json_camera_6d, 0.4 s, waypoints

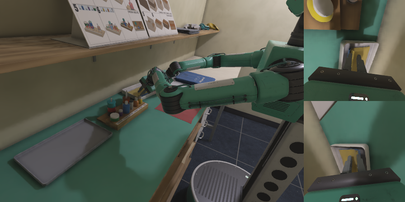R 55 -130 1298, -54 51 67, 58 80 -14, 15. L -79 -60 1139, -54 51 67, -59 -80 14, 15. Base. Camera 546, 10 -87 -48
{"right": {"position": [0.055, -0.130, 1.298], "rotation": [0.608, -0.312, 0.730, 0.580, 0.803, -0.140], "gripper": 0.015}, "left": {"position": [-0.079, -0.060, 1.139], "rotation": [-0.606, 0.321, -0.727, -0.587, -0.798, 0.136], "gripper": 0.015}, "base": [0.000, 0.000, 0.000]}

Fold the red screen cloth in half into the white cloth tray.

{"right": {"position": [0.090, -0.174, 1.249], "rotation": [0.608, -0.317, 0.728, 0.637, 0.742, -0.210], "gripper": 0.015}, "left": {"position": [-0.044, -0.104, 1.090], "rotation": [-0.607, 0.324, -0.726, -0.636, -0.746, 0.198], "gripper": 0.015}, "base": [0.000, 0.000, 0.000]}
